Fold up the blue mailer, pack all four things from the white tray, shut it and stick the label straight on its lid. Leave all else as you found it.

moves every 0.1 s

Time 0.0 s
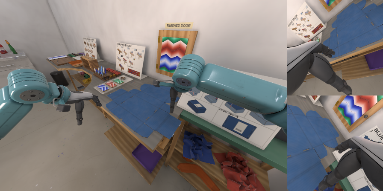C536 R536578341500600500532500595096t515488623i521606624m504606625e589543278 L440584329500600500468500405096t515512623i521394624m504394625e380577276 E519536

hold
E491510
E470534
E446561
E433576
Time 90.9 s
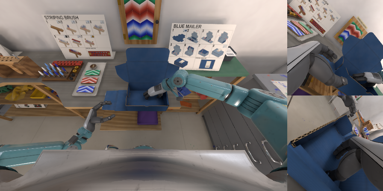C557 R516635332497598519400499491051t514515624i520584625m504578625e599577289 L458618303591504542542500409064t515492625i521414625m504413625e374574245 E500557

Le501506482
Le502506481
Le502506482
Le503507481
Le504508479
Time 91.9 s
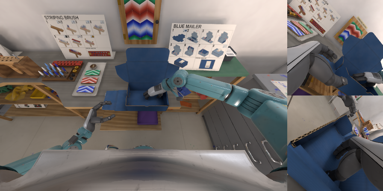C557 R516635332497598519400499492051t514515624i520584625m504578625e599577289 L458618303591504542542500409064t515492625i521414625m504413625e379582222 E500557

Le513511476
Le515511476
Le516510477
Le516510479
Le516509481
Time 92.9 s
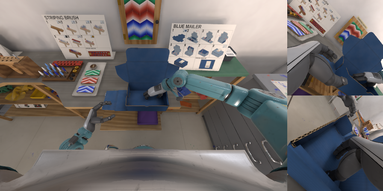C557 R516635332497598519400499491051t514515624i520584625m504578625e599577289 L458619303591504542542500409063t515492625i521414625m504414625e395592203 E500557

L508543485t500489500i500512500m500512500
L507548489t500489500i500512500m500512500
L503544497t500491500i500505500m500505500
L501537506t500497500i500504500m500505500
L500528513t500497500
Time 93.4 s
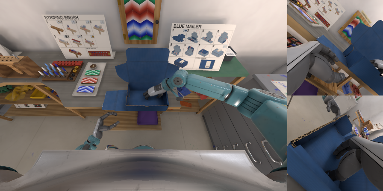C557 R516635332497598519400499492051t514515624i520584625m504578625e599577289 L461641299591503542542500409037t515479625i521428625m504427625e401599208 E500557

L500515523t500497499i500504500m500502500
L500504527t501490498i500507499m500504499
L500500519t500499500i500501500m500501500
L500498507i500498500
L499489503500500501500m500497501
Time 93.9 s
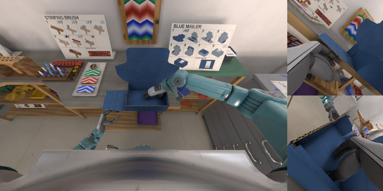C557 R516635332497598519400499492051t514515624i520584625m504578625e599577289 L461645308590504542542500409028t515475624i521432625m504433625e402603216 E500557

L499480503502502504500m500496501
L500476504506508512500m501495501
L501475506510514520500
L504474511513517523500m501494501
L507475514513518524500
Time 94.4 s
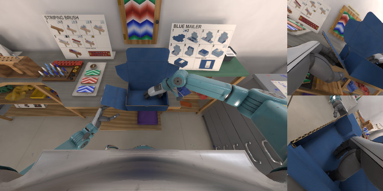C557 R516635332497598519400499492051t513515624i520583625m504578625e600577289 L461636308593519532529516406032t515477625i521431625m504430626e392596219 E500557

L509478514512517524500m500500499
L511480515511516523500m500502500
L513483516510515521500i501497501m500502500
L514486515509514520500
L514490512508512517500i501497501
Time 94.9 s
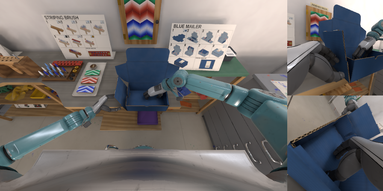C557 R516635332497598519400499492051t514515624i520583625m504578625e599577289 L466627315584553513489539409032t515477625i521431625m505429626e380584239 E500557

L513493508507508512500i500497501
L510497503506499503500
L506501500506490494500
L505504499507485490500
L506505499508481488500i501495501
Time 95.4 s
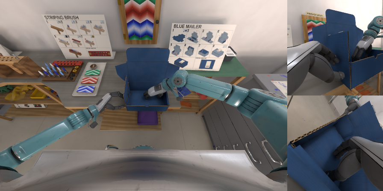C557 R516635332497598519400499492051t514515624i520583625m504578625e600577289 L471625317579556524490551414031t515477625i521432625m505429626e386592233 E500557

L506506498509477486500i501494501
L505503498511485490500
L504498499512498498500i501495500
R502512499 L503494501513507503500t503500500i500501499
Rt502503500 L503492500514510504500t504499500i500503499
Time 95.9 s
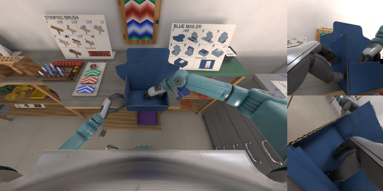C557 R516635332497598519400499491051t513515624i520583625m504578625e600577289 L472624317579540546510565425034t512478624i521427626m505430626e403604219 E500557

Rt502504500 L505493499516515504500t504499500e487497524
Rt502505500 L505494499519523502500t501500500
Rt502504500 L505498499520528504500
Ri501500501 L505498499520529507500t499500500
Rt502503500 L506497498517527511500
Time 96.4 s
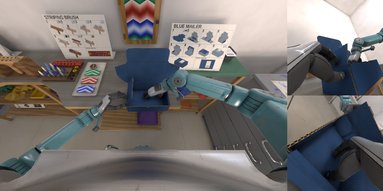C557 R516635332497598519400499491051t513514624i521581625m504578625e600577289 L475620316591535523478587457033t516477624i521430625m505430626e395600239 E500557

L506496498515525515500i501500501
Rt502502500 L507497500507520521500i501500501
Ri500501500 L509500502498513527500m500499500
L510502501496507531500
L510504501499505532500i499500499m500498501
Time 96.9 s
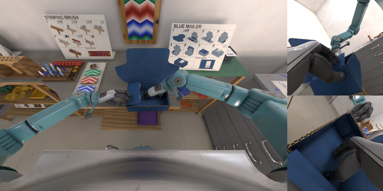C557 R516635332497598519400498491051t513514624i521581625m504578625e600577289 L477619315577563502439576477032t515477624i522429626m504431624e386586258 E500557

L509505501502504531500
L508505502502504530500e497464535
L507505501501504530500e505468537
L507506501501504531500m500501501e513473538
L506508502501504531500
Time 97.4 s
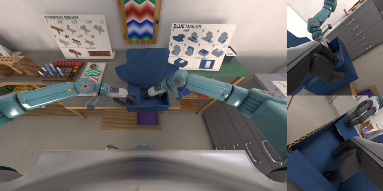C557 R516635332497598519400499491051t513514624i521581624m504578625e599577289 L480622315531595500406531485033t515477624i521429625m504428625e385568277 E500557

L505509503500504531500m500502501
L502511506502504521500
L499513511505506507500m500503500
L497513514508507498500
L497513517511507496500m499503499
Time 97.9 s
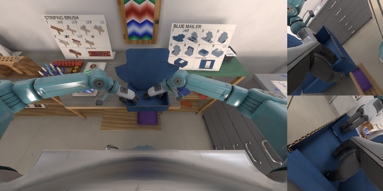C557 R516636332497598519400499491051t513514624i521581624m504578625e599577289 L480628319499600507400499496033t515477624i521429625m504428626e393566287 E500557

L497511521517505494500
L497509526524503492500i500501500m500502499
L498507528526502493500i500502500m500502499
L498505528523501496500e496509491
L499504528521500498500i500503500e500510494
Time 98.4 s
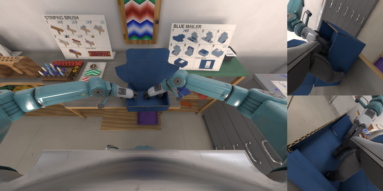C557 R516636332497598519400499491051t513514624i521581624m504578625e599577289 L480632331509591540400508504033t515477624i521428625m504431625e391571282 E500557

L499504527519500499500
L499503519513500499500i500504500m501500500
L499502509m501499500
Lm500498500
Li500504500
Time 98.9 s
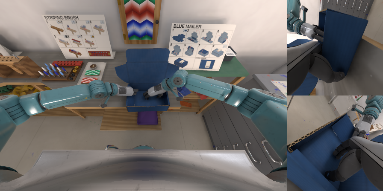C557 R516635332497598519400499491051t513514624i521581624m504578625e599577289 L480632341510580559401508506032t515477624i521429626m504430625e392574280 E500557

Lt500499500m500500501
L499501501t500495500i500502499m500504500
L498502500500499500500i500501499m500505500
L497503500t500495500m500505500
L497502499500499500500t500499500m500501500
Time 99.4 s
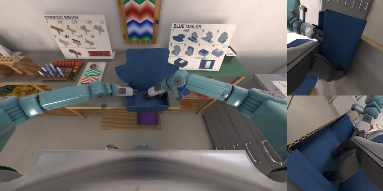C557 R516635332497598519400499491051t513514624i521581624m504578625e599577289 L479632340510580560400508505028t515473625i521429625m504433625e391575279 E500557

L497502499500499500500t501489497i499509498m500504498e498506493
L497503499500499500500t502479493i499516496m500507497e499508492
L497503499500499500500t503473489i499520494m501510496
L496503498t503476490
L497503498499499501500i500520494m501511496
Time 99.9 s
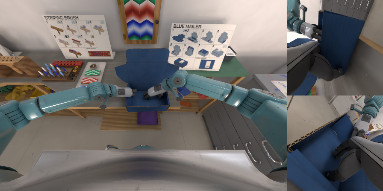C557 R515636332497598519400499491050t513515624i521582624m504578625e599577289 L478633340509579561400509504019t516466623i521431625m504434625e391578277 E500557

L498503498499499501500
L498503499t502478491
Ri500499501
hold
Rm500501500
Ri500500501
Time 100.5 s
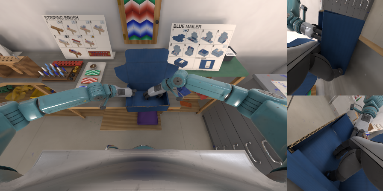C557 R515636332497598519400498491050t513515624i521582625m504578625e599577289 L477633339509579560400509503019t516467623i521432625m504434625e391578276 E500557

hold
hold
Ri500499500
Rt502501500
hold
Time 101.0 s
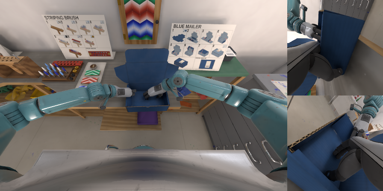C557 R515636332496598519400498491050t513515624i521582625m504579625e599577289 L477633339509579560400509503016t516466623i521434625m504436624e391578276 E500557

Rm500499500
Rt503502501 L500502500
L500501500
hold
hold
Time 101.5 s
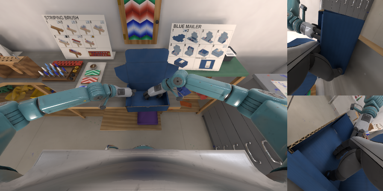C557 R516636332497598519400499491050t513516624i521582624m504578625e599577289 L477633339508579560400508503014t516465623i521436624m504437624e391578276 E500557

Rt502501500 L500500499
Rt502500500i500499501m500501500 Lt503476491i499516495m500508498
hold
Ri500500501
Lt502476490i499515495m500509497
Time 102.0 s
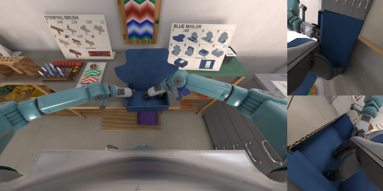C557 R515635332497598519400498491050t513515624i521581625m504579625e599577289 L477633339508579560400508502008t516463623i521440624m504440624e390578276 E500557

hold
hold
Lt503477490i500512496m501507498
Rt502501500
L503500500t503478491i500511496
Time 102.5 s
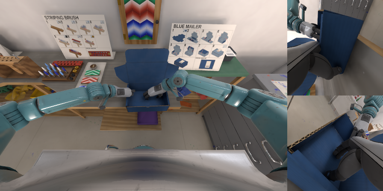C557 R516636332497598519400498491050t513515624i521581625m504579625e599577289 L477633339507580560400508502004t515462623i521443624m505443624e390578276 E500557

L504503499t503481493i499509497m500505498
L504506499500501499500t502483493i499507497
Ri500499500 L504509499t502484494i499506498m500504499
L505511499t503484494i499505498m500503499
Rt503502500 L505513498t504485495i500504498
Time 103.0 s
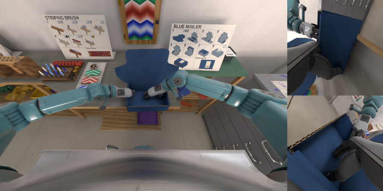C557 R516636332497598519400498491051t512515624i520581625m504579625e600577289 L477634340508579561400508502005t514463623i521444624m504443624e391579276 E500557

Rm500499500 L505515498t503485495i500505498
L505515499500502499500
L504514499t504485495
hold
L504513499500501500500
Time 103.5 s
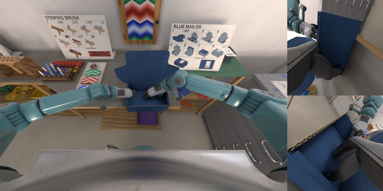C557 R516636332497598519400498491050t512515624i520581624m504578625e599577289 L477634339509579560400509502005t512464623i521445623m504444624e391579276 E500557

Rt503501500i501500501
Rm500501500 Li500503499
R504509500 Lt505485495
R504500500t502500501 L503509499
R503486500499501498500t502497501i501500501m500503501 L503505498501501500500
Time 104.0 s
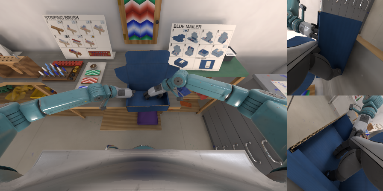C557 R516635331497598518400499491051t514515624i521583625m504579625e600577289 L478634339509580560400509502005t512464623i521444623m504444624e391579276 E500557

R503466500500504499500t501496500m500503500 L502502498
R504452497500507500500 L501499498e500506494
R507448496500510501500t500498500 L501499498i499506498m500504498
R511451496500512501500e518476498 L501499500t504487496m500505498
R525460498500516502500 L501499504t503492498i500504499m500503498
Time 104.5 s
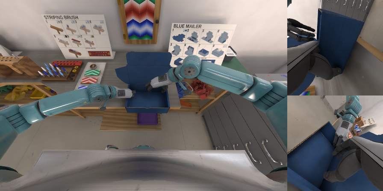C557 R519614330499598519400498503056t515511624i522582626m504582625e607567288 L478633338509580560400509503005t513462623i521443624m504442625e391580274 E500557

R541470499499521504500 L500500509501499500500
R553478500499525505500 L501500515
R558482500500527505500 L500500521500498500500m500504499
R559483501500527505500 L499501527e510493516
R560482501500527505500 L500500530500498500500t503490497i499505498m500505498e511491519
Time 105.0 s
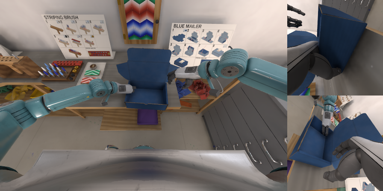C557 R547599330500598519413490549056t515511624i522582626m504582625e627557268 L478634347507580560400509501006t512463623i521443624m504442625e394579279 E500557

R560482501500527504500 L500500532t503488496m500506497
R554485500499525504500 L500500530500498500500t503489497m500505498
R532491500499515503500 L499500527t503491498i500503499
L499500523500498500500t503490497i500504499
Ri500501500 L499500517t503488496i500505498
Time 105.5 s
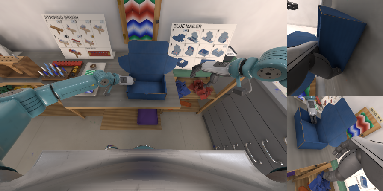C557 R568592330500598518436486575056t515511624i522582626m504582625e635548252 L477633362505579560400509498005t512463624i521443624m504442625e401575288 E500557

R500501501500500499500 L500500511t504486495i499507497m500506497
hold
Lt503491498i500504499m500505498
Lt503490497i500505499m501506498
Lt503491497i500504499m501505498
hold
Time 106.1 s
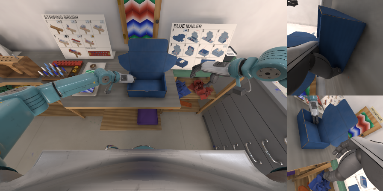C557 R568592330500598518436486575057t515511624i522582626m504582625e635548252 L477633365505579561400509497005t512463624i521443624m505442625e402575289 E500557

hold
L500500499
hold
L500500499
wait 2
Lt502491497
Lt501496499i500502499m500502499
Lt500501500i500499500m500499500
hold
Lt500502500i500498500m500498500
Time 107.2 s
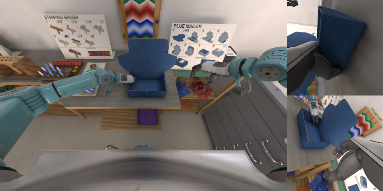C557 R568592330500598518435486575057t515511624i522582626m504582625e635548252 L477633364505579561400509497008t512464624i521442624m505441625e402575289 E500557

Lt500502500i500498500m500498500
Lt500503500i500497500m500497500
Lt502509500i500490501m500491500
Lt502515500i500484501m500486500
Lt502518501i500481501m500486500
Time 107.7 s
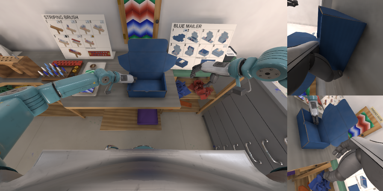C557 R568592330500598518435486575057t515511624i522582626m504582625e635548252 L477633364505579561400509497026t513473624i521432625m505432625e402575289 E500557

Lt502519500i500481500m500484500
Lt501516500i500486500m500485500
hold
hold
hold
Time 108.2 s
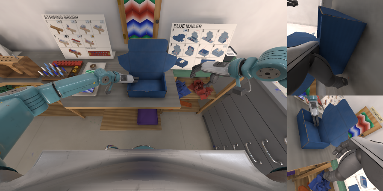C557 R568592330500598518435486575057t515511624i522582626m504582625e635548252 L477633364505579561400509497066t515494624i521412625m505413625e402575289 E500557

hold
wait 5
L500496499
L500490498e495493500
L500481497e493490500
L500473496e490489499
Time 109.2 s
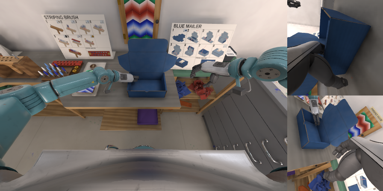C557 R568592330500598518435486575057t515511624i522582626m504582625e635548252 L477629364505579561400509497068t515495624i521412625m505412625e401573289 E500557

L500467493e488488498
L499463491e487486497
L500460489e488485497
L500459487e488484497
L493463486500499499500e484484493
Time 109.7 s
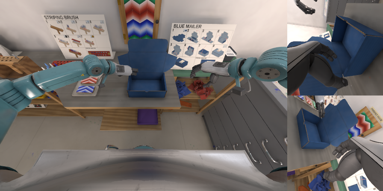C557 R568593330500598518435486575057t515511624i522582626m504582625e635548252 L477609359505579561400509497068t515495624i521412625m505412625e394565287 E500557

L482469485500499497500
L471475483501494490500
L464480481502488480500
L466487482502487478500
L474491486501489482500
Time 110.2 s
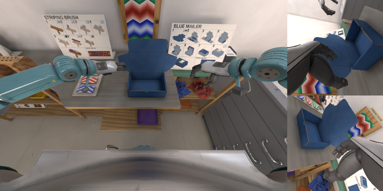C557 R568593330500598518435486575057t515511624i522582626m504582625e635548252 L463596349514575564407532483068t515495624i521412625m505412625e379562270 E500557

L481494490501491485500
L484494491501492487500
L484494490501493487500
L483494490502493487500
L482494490502492487500
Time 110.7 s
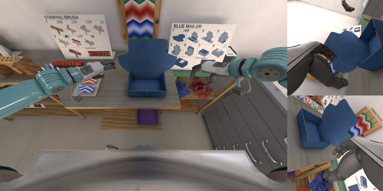C557 R568593330500598518435486575057t515511624i522582626m504582625e635548252 L454592344523569568421555471068t515495624i521412625m505412625e373566254 E500557

L482494491501491487500
L481494491501491487500
L479493489502490485500
L474491485502488481500
L468490483502486478500
